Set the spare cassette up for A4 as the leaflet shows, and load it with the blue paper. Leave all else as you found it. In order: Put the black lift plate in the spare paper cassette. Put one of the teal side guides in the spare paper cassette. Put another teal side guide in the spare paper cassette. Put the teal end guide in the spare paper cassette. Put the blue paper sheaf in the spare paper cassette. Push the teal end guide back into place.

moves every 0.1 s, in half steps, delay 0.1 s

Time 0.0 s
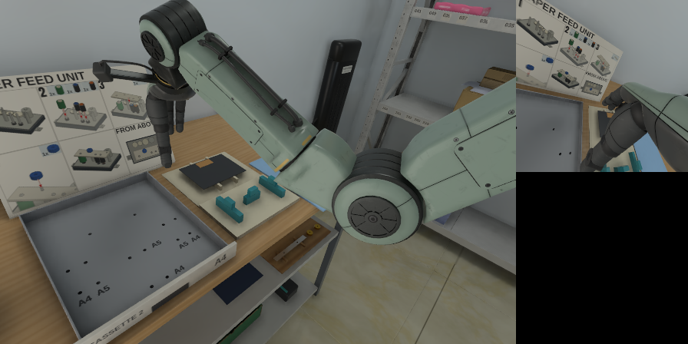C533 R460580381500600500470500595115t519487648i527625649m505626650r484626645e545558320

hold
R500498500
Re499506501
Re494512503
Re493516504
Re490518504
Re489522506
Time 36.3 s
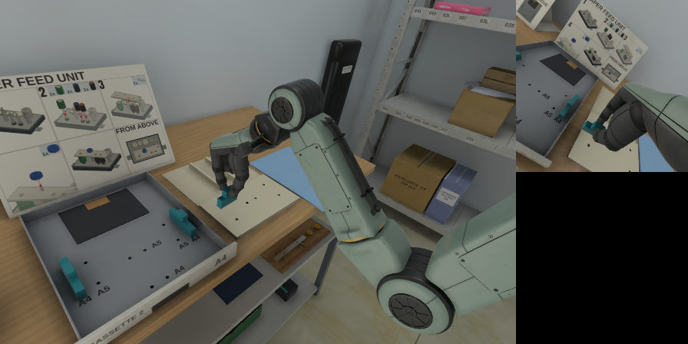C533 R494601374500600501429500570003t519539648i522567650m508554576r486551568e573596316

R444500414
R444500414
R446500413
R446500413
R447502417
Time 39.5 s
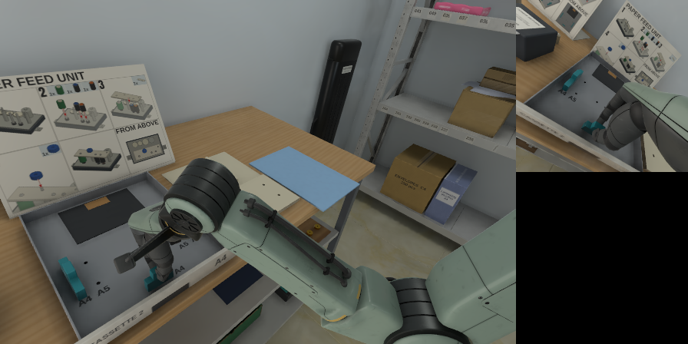C533 R468618334503600499432502573004t520538649i522567650m508554576r486551567e567596301

Rt500499500i500501500
Ri500501500
R500498500t501497500i500503500
R500494500t500495500i499508500m500498503r500499504
R500486500t500496500m500499504r500499506
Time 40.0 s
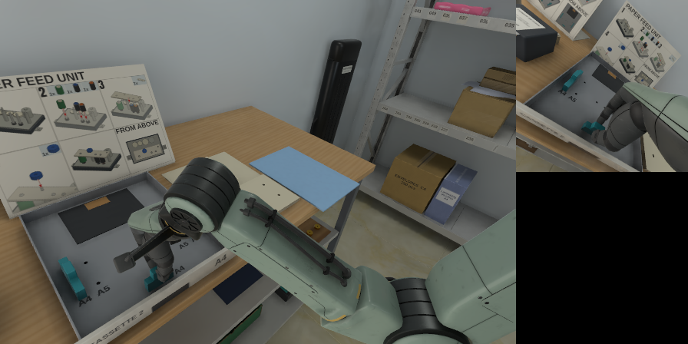C533 R468617334503600499432502573010t520534649i522572650m508554576r486551568e566596301

R500472500t499499500m500499509r500499507
R500464500t500502500m499501506r500499507
R500468500t500503500m500500504r500499506
R500480500m500500503r501499505
R500490500m500500503
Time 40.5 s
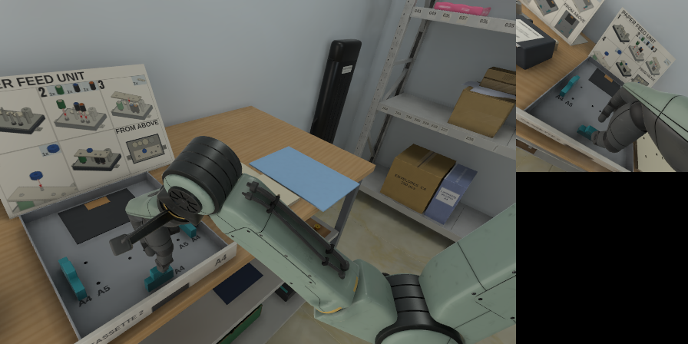C533 R468610334503600499432502573012t520535649i521577650m508553584r486549578e564595302

Rr500499501
Rm500500503
Rm500500502
hold
Rt499495501i500507501m499500505
Rt499481503i501520503m499501523
Rt499466502i504535502m497533552
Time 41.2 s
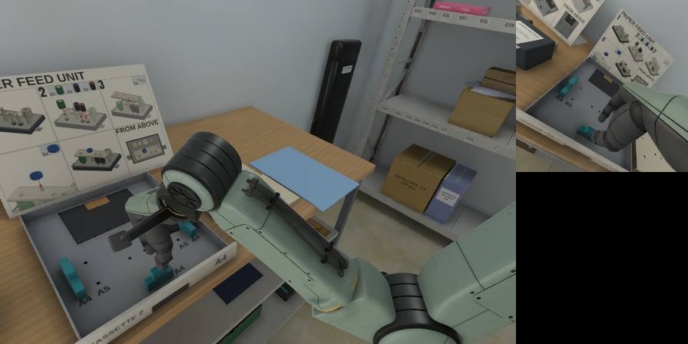C533 R468609334503600499432502573012t520535649i521578651m508553590r486548579e563595302

Rt501462499i508534499m498560554
Rt501470496i507527496m501569534
Ri506514496m503539509
Rm503519500
Rt500497499
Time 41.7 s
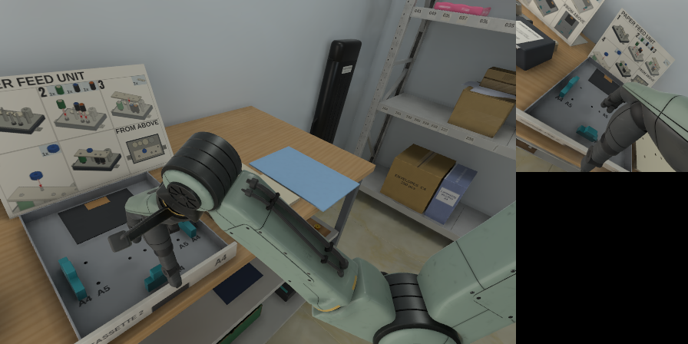C533 R468609334503600499432502573111t520490648i529620651m507620650r486548579e563595302

hold
hold
R511492506t500507501i501501499m500497500
R526484517501500501500t500511501i501497499m500493500
R544478535504500504500t500513501i500494499m500490500
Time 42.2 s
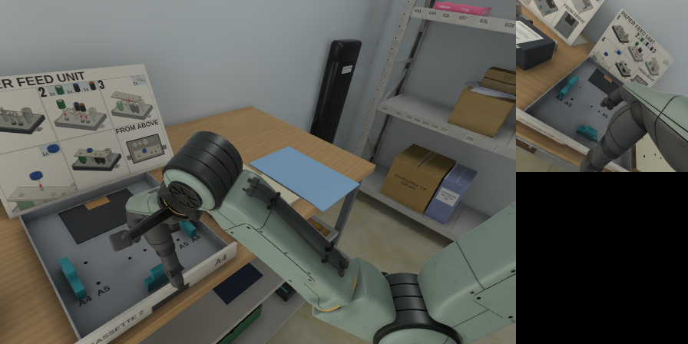C533 R469609334503600499432502573115t520488648i530619651m509625650r486548579e563595302

R561474552507500507500t499512500i500494498m500490499
R567480569507498507500t499511500i500493499m500490500
R565488579507498507500t500511500i500492500m500489500
R563496585510500507500t500511500i500490500m500489500
R561500586510500507500t500511500i500489500m500489500
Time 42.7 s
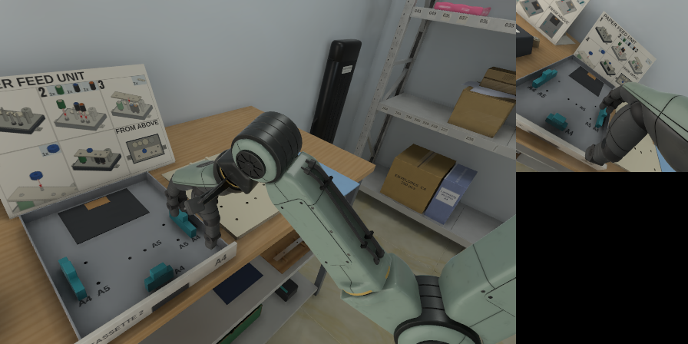C533 R484603350496600505431494572082t519508649i531608650m508609650r486548579e575598304

R565500585509500508500t500503500i500489500m500489500
R570500580509500508500t500502500i500495500m500495500
R578500572510500507500t500502500i500496500m500495500
R584500563510500507500i500498500
R591502553509500508500
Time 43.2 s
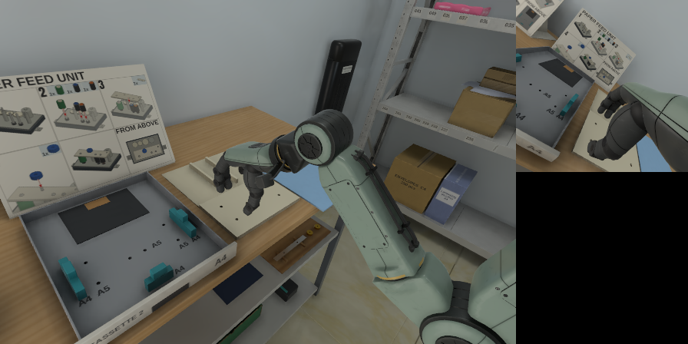C533 R505603375488598514432482571059t519517649i531595650m508595650r486548579e591601302

R595502543509500508500t500499500
R596500533510500507500t500501500
R596500525509500506500
R592502521509500506500t500501500
R585504519507500507500
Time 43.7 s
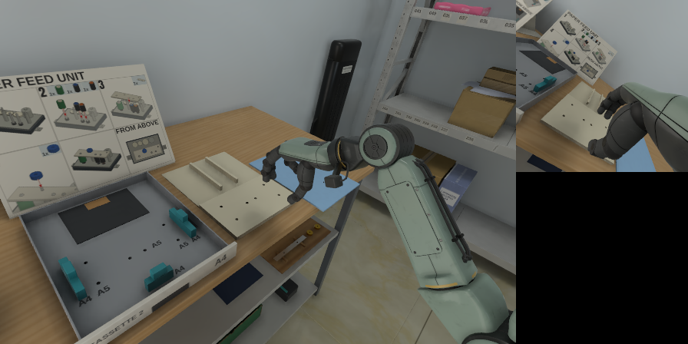C533 R531603385480596521433471568056t519518649i531594650m508594650r486548579e602601290

R582504519506500506500
R581504524507500504500
R581506526507500504500
R581510529504500504500
R582512534504500504500
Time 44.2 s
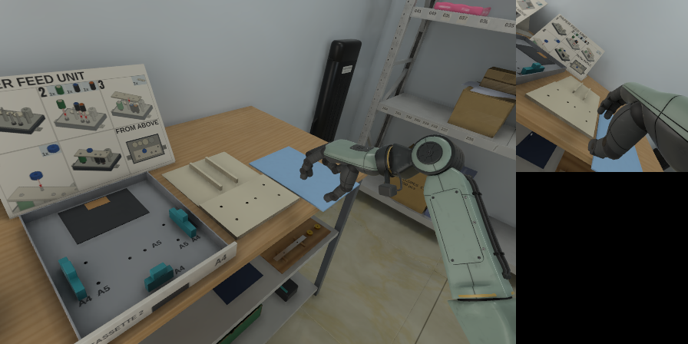C533 R554604392473592527435462566056t519518649i531594650m508594650r486548579e600601284

R584512538506500506500
R589514543507500507500
R589516549509500506500
R585518551507500504500
R571516545504500504500
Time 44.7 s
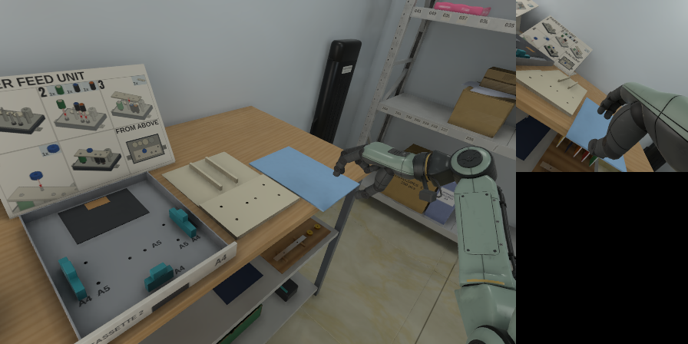C533 R575607403467589533437453562056t519518649i531594650m508594650r486548579e598602291

R548512531503500503500
R526506517
R509502506
hold
hold
